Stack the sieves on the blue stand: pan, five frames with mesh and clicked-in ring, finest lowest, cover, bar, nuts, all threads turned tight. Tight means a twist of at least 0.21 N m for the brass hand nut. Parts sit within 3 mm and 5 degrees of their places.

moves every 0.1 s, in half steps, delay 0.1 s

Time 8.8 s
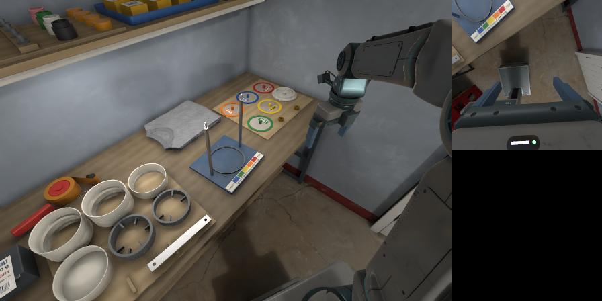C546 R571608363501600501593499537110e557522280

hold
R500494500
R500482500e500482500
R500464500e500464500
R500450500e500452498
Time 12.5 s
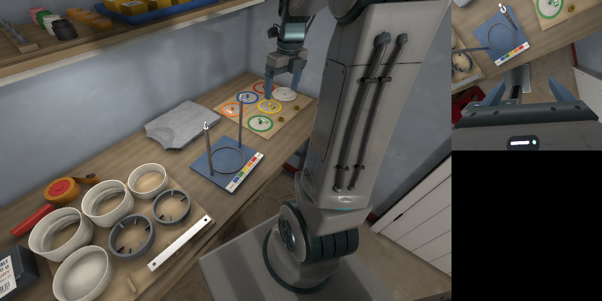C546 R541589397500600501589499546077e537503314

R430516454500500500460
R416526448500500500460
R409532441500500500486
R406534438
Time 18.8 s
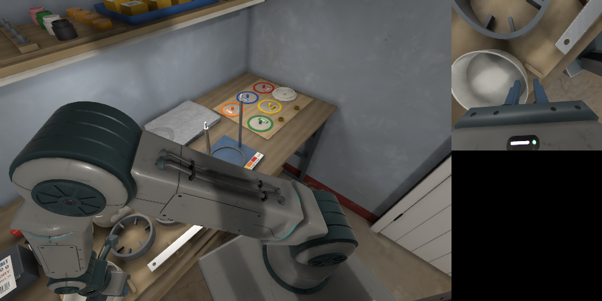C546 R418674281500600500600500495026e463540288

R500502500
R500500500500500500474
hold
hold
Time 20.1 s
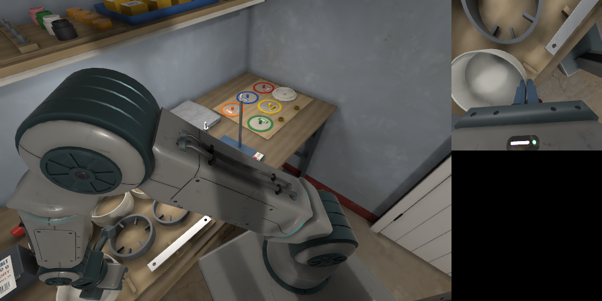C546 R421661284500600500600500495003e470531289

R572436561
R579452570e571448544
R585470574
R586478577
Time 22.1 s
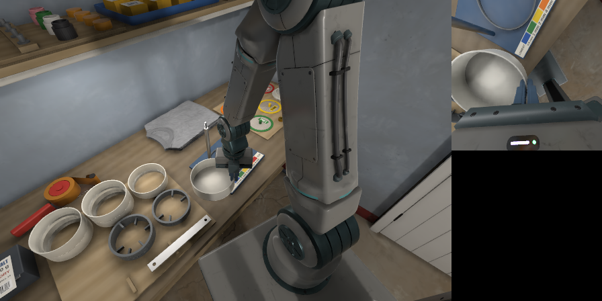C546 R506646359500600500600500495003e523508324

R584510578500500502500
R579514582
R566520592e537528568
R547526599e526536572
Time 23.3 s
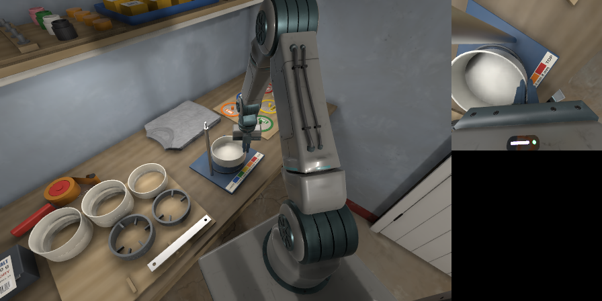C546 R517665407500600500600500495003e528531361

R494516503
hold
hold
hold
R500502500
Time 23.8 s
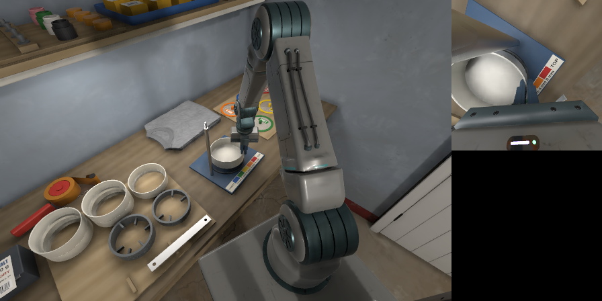C546 R516668408500600500600500495003e526534364

R498506498
R497508495
R497510494
R499510496
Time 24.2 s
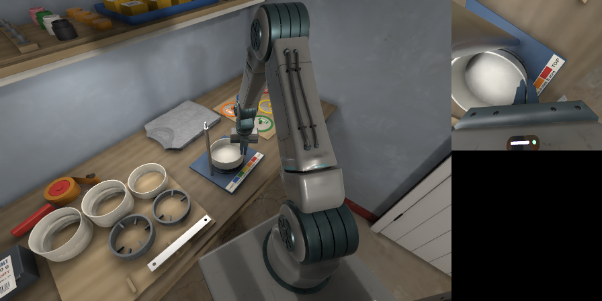C546 R515669408500600500600500495003e526535364

R500512498
R500512500
R500512500
R500510500
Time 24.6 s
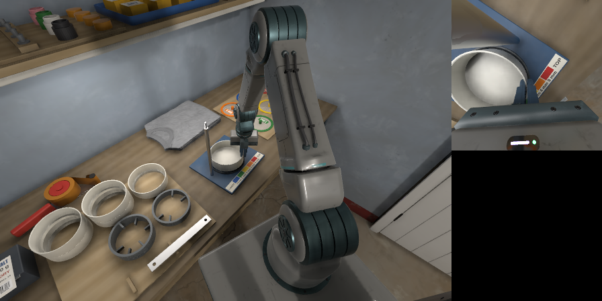C546 R515672407500600500600500495003e525536365

R500510500
R500508500
hold
hold
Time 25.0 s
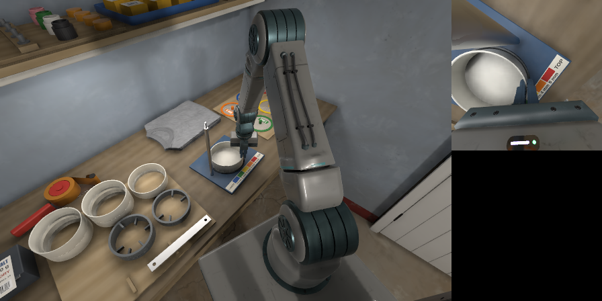C546 R515674408500600500600500495003e525538366

R500500500500500500515
hold
hold
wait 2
R500484500
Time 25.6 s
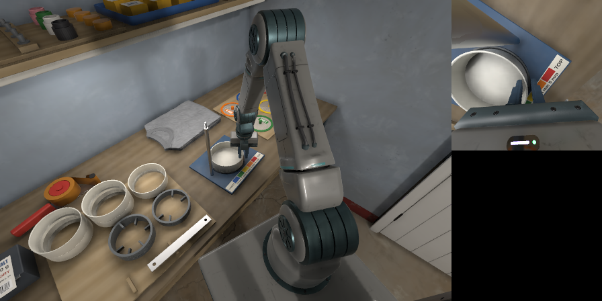C546 R515674408500600500600500495018e525538366

R500462498
R496438487
R488424472
R474432444
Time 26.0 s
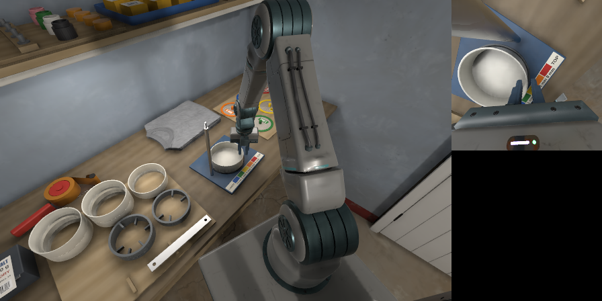C546 R515665406500600501600500495018e526533362

R461454416498500500508
R458486397
R459510391
R454526393
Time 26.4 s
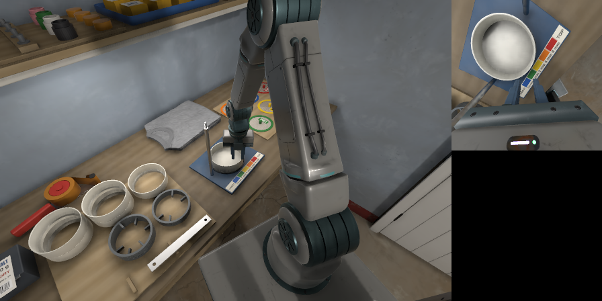C546 R507658389500600500600500495026e522522350

R443528399
R428520411
R414512419500500500500
R405504430
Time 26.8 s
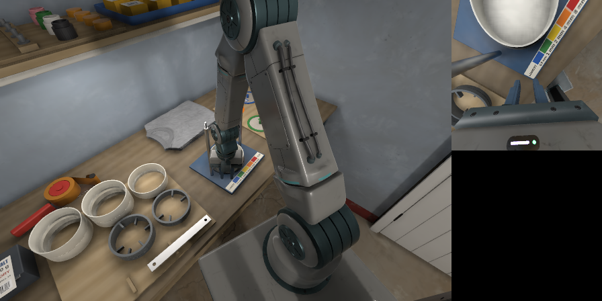C546 R495662370500600500600500495026e512521344

R400500436
R395494443500500500500
R393490445
R392488449
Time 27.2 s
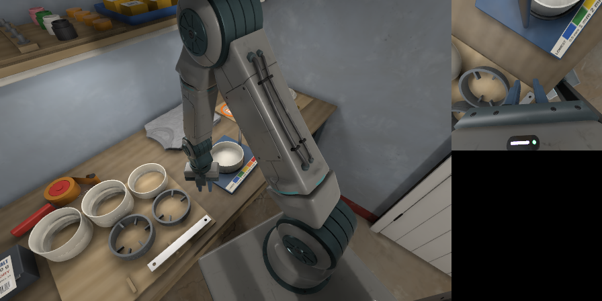C546 R474662357500600500600500495026e497521334

R392488453
R391486455
R391484455
R389484456500500500500
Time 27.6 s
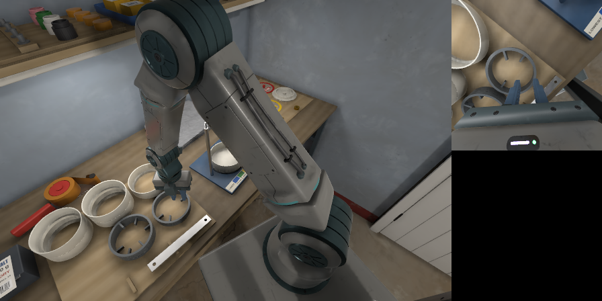C546 R452659347500600500600500495026e486523323

R389484458
R389486458
R389484458e461528472
R389486458
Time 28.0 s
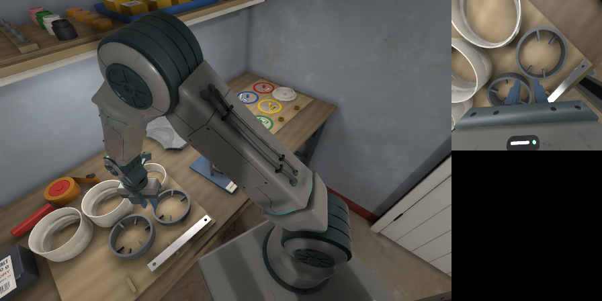C546 R429656338500600500600500495026e478527314

R388486460
R386486462
R386486462
R392490463
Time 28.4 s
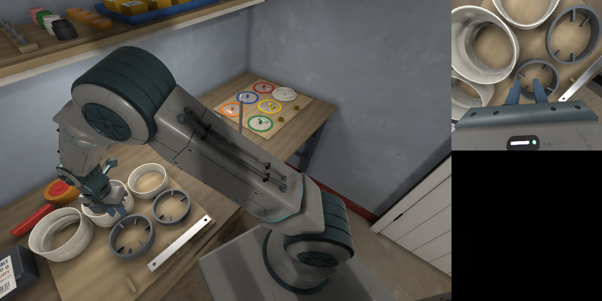C546 R406653330500600500600500495026e469534309

R398494466
R409498469
R423502475
R444508482
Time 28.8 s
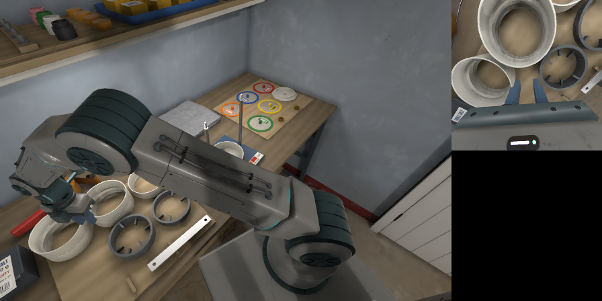C546 R386652324500600500600500495026e459546305

R465512489
R483512494
hold
hold
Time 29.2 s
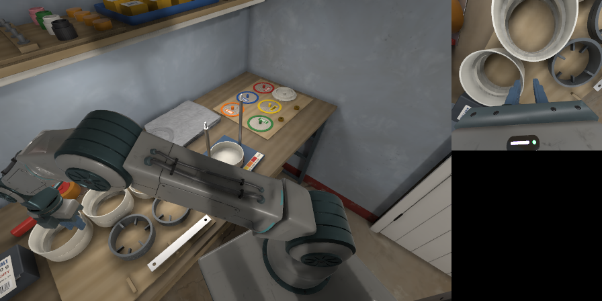C546 R379654321500600500600500495026e455553304

hold
hold
R496500501
R490502503
R490510503
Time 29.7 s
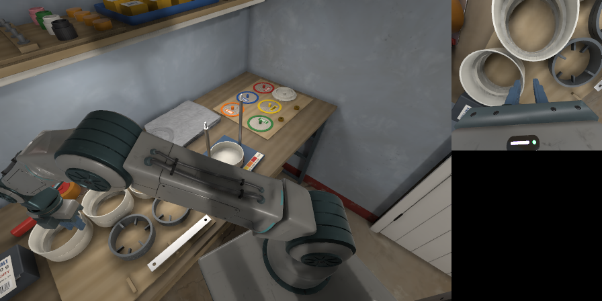C546 R379654321500600500600500495026e455554304

R494520501
R498534500
R498542500
R500536500
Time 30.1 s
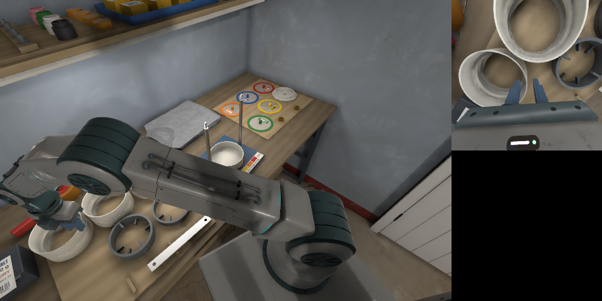C546 R377658322500600500600500495026e453557304

R500524500
R502512500
R502508500
hold
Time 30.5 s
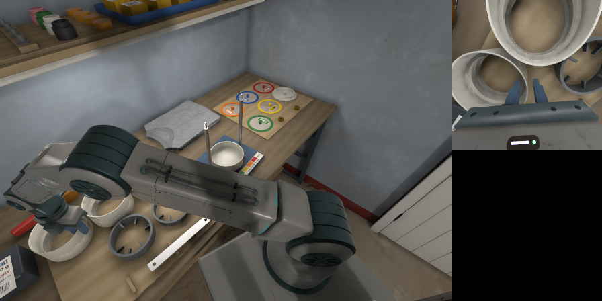C546 R377664322500600500600500495026e452560304

hold
R500498500500500500474
hold
R500500500
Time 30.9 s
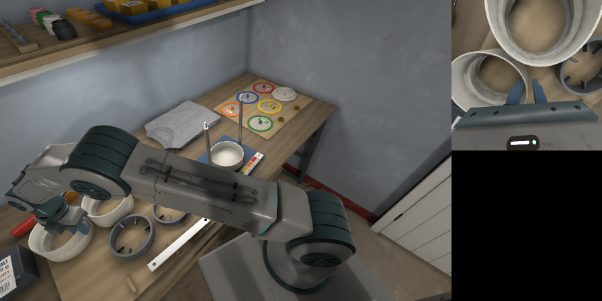C546 R377664322500600500600500495008e452561305

hold
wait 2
R502480498
R505462491
R521454467
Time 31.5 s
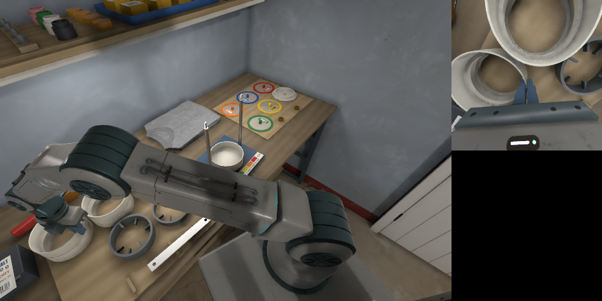C546 R378663321500600500600500495002e452560304

R539460441
R559468423
R575472424
R594480436
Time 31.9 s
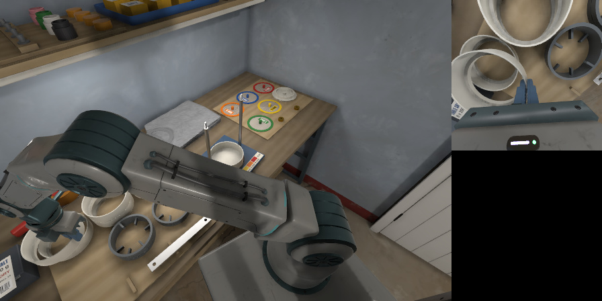C546 R384655311500600500600500495002e457548298

R603482454
R612488477
R613492498
R615496518
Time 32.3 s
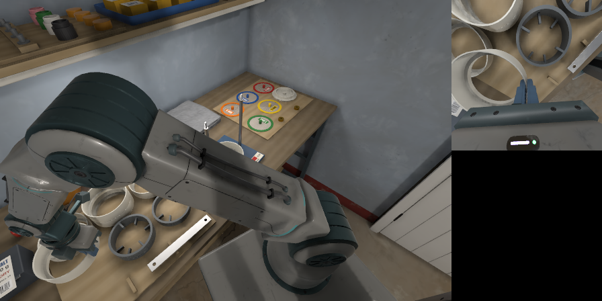C546 R404652301499600500600501495002e468533293

R611496532
R609498543
R606498551
R601500557
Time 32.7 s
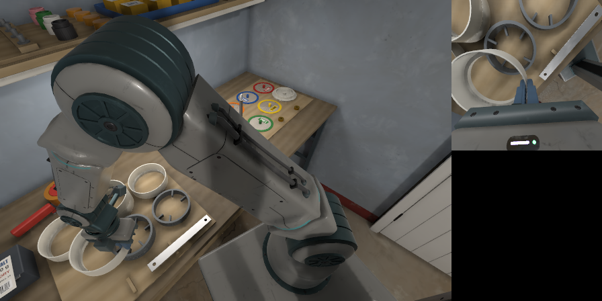C546 R427651307499600500600501495002e479522296

R599500560
R598502562
R598500564
R596500566
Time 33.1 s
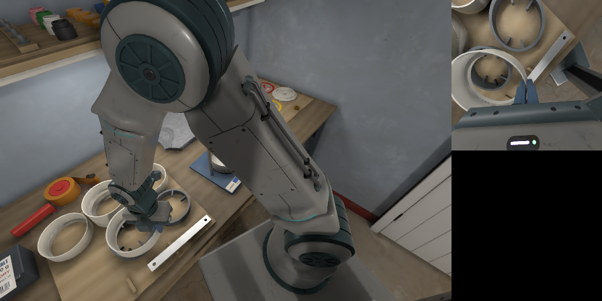C546 R447652318500600500600500495002e489516303

R596500568
R594500568
R594500568
R593498570
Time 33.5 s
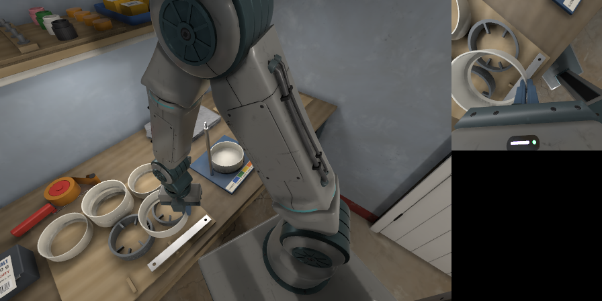C546 R467652332500600500600500495002e498513312

R593498570
R593498570
R594496568
R594494568
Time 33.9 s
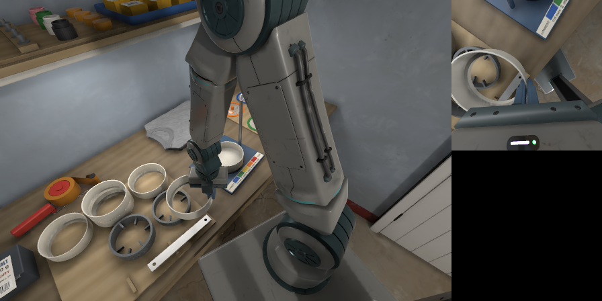C546 R486652346500600500600500495002e508511321

R594492568
R591492569500500500500
R591490571
R589490573
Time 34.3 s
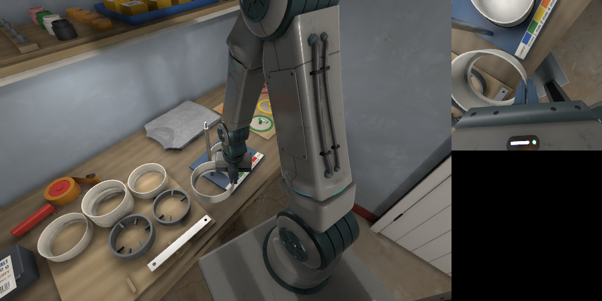C546 R505650360500600500600500495002e519510328

R584488576
R575488585
R559492595
R528500603
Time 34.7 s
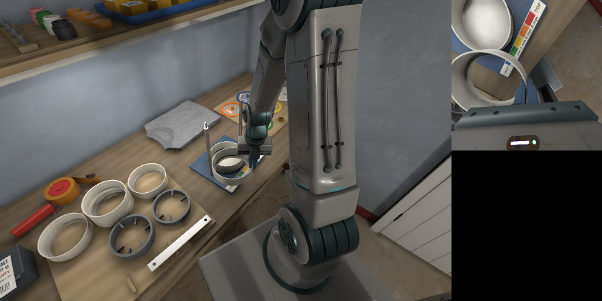C546 R522648375500600500600500495002e529512335

R497508609
R468516601e489542563
R454524586e484544560
R452532566e476544553
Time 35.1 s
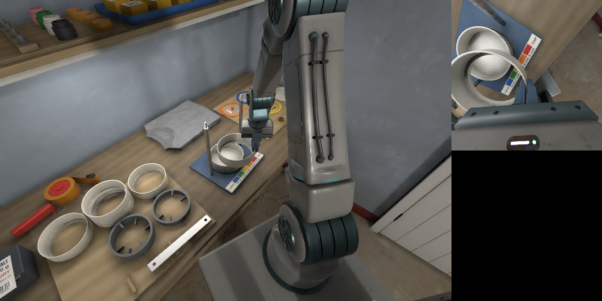C546 R524649396501600499600499495002e529518346

R457536550e476540545
R472534530e483532534
R486528514e491522523
R495516503e496512512
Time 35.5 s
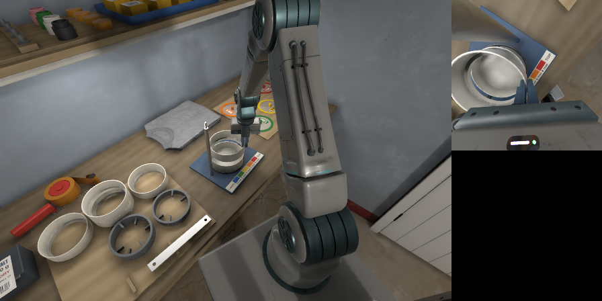C546 R516656407501600500600499495002e525526356

Re499504504
R498500500500500502500
hold
hold
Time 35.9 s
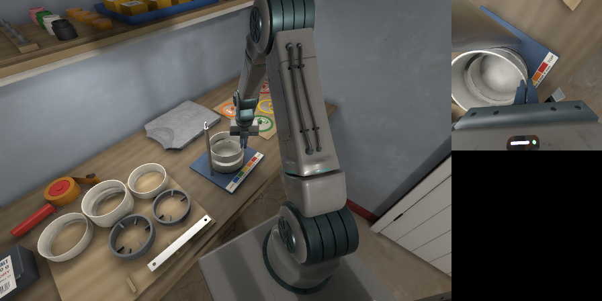C546 R515658408500600500600500495002e525528357

R500502500
R500506498
R500510498
R498512498
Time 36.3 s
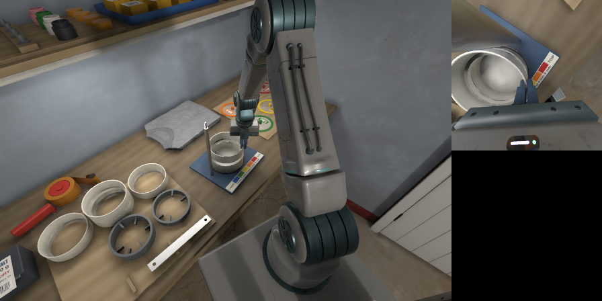C546 R515659408500600500600500495002e525528358

R498512500
R500512500
R500512500
R500512500
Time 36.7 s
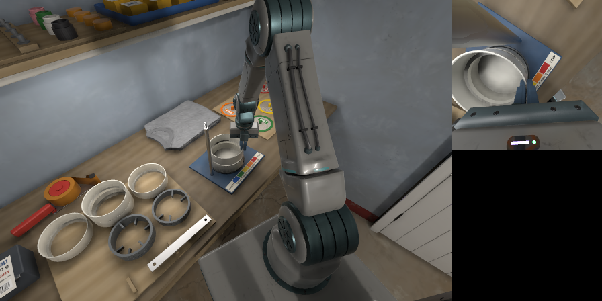C546 R515662407500600500600500495002e524530359

R500510500
R500506500
hold
hold
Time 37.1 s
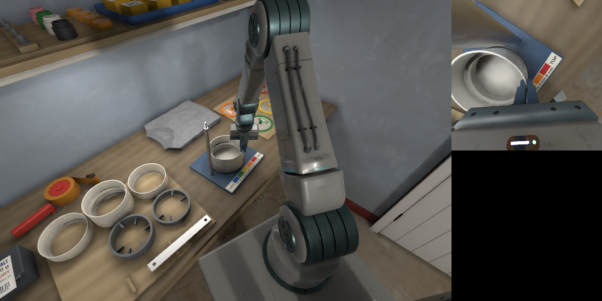C546 R515664408500600500600500495002e524531360

R500500500500500500516
hold
hold
hold
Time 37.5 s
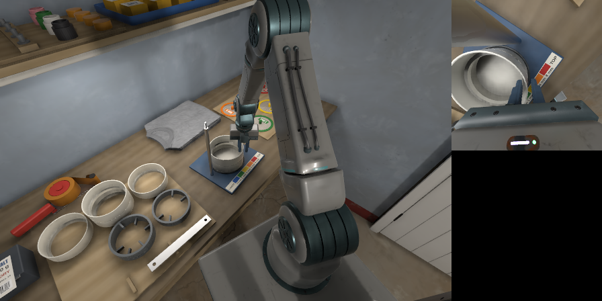C546 R515664408500600500600500495018e524531360

R500496500
R500484500
R500464500
R500442500
R500422500
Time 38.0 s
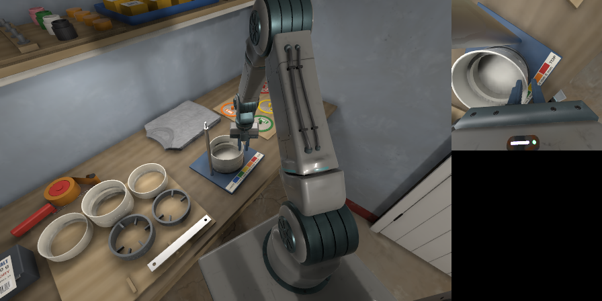C546 R515660408500600500600500495018e525529358

R500406500
R500396500
R500390500
R500390500
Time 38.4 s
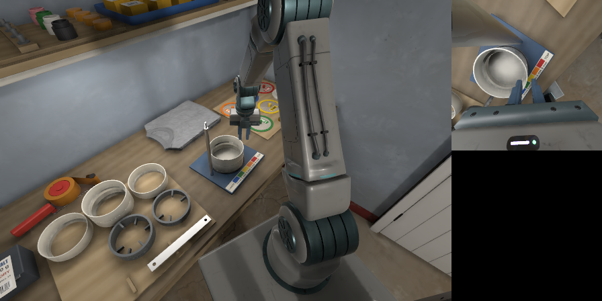C546 R515642408500600500600500495018e527520348

R500390500
R500394500
R500400500
R500412500
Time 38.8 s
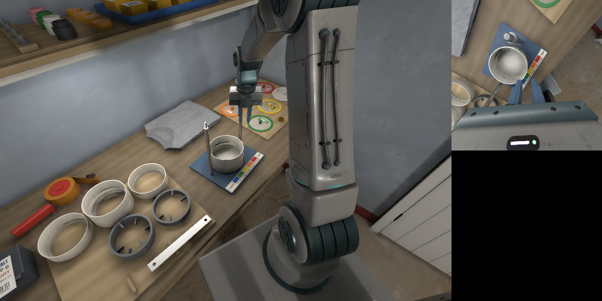C546 R515620407500600500600500495018e529512336

R502426500
R502442500
R500458502
R500474500
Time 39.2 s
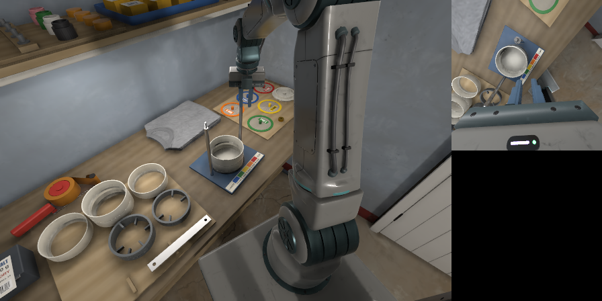C546 R515604407500600500600500495018e531509329

R500488500
R500496500
hold
hold
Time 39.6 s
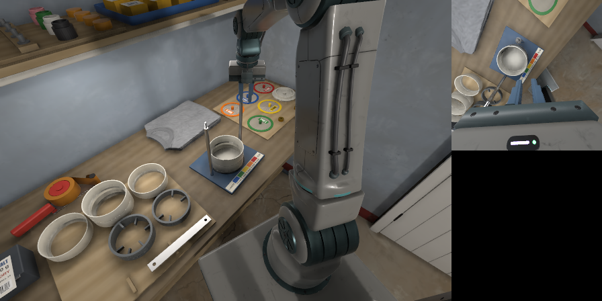C546 R515601407500600500600500495018e531508327

hold
B497500495
B488500484
B477501467
